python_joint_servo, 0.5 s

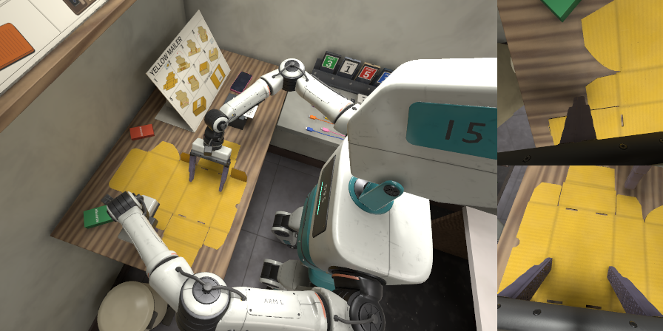R joints 89 36 -100 91 -73 57 -40, 501 -53 24, 1 47 -88, 100 -3 0, 108. L joints 103 15 -125 55 -60 73 29, 605 169 29, 0 -1 -100, -3 -100 1, 0. Torso joints 339. Base. Camera 318 277 874, 5 -47 -88, -96 -28 9
right.servo_j([1.555, 0.623, -1.740, 1.585, -1.273, 0.995, -0.694])
right.gripper.move(0.108)
left.servo_j([1.791, 0.261, -2.187, 0.952, -1.045, 1.267, 0.509])
left.gripper.move(0.000)
torso.move(0.339)
base.move(0.000, 0.000, 0.000)

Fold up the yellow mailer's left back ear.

right.servo_j([1.524, 0.611, -1.748, 1.564, -1.287, 0.973, -0.706])
left.servo_j([1.752, 0.230, -2.188, 0.924, -1.056, 1.243, 0.522])
